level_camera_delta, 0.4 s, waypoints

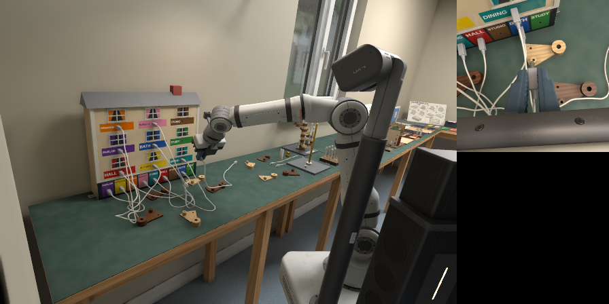R -79 336 907, -32 79 52, 85 0 52, 11. Base. Camera 1246, 3 32 95, 100 -9 0

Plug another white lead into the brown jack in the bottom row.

R446575504506481504489
